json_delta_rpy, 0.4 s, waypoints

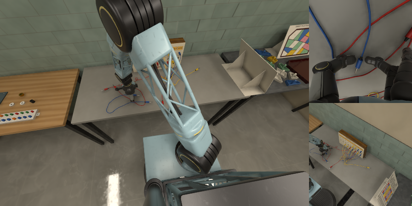R 589 298 8, 15 -5 -99, 99 4 15, 22, tips 0 -24 158, 30 118 162, 0 22 160, -30 119 162. Base. Camera 8 194 781, 52 -8 -85, -14 -99 0

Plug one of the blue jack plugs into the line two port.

{"arm": {"position": {"x": -0.6, "y": -5.6, "z": -2.8}, "rotation": {"roll": -0.9, "pitch": 3.2, "yaw": -3.2}, "grip": 0.18, "thumb": {"thumb_x": 0.0, "thumb_y": -2.5, "thumb_z": 1.0}, "index": {"index_x": 0.0, "index_y": 6.5, "index_z": -5.3}, "middle": {"middle_x": 0.0, "middle_y": 2.7, "middle_z": -0.3}, "ring": {"ring_x": 0.0, "ring_y": 5.2, "ring_z": -5.3}}, "base": {"forward": 0.2, "left": 0.0, "turn_left": 0.0}}
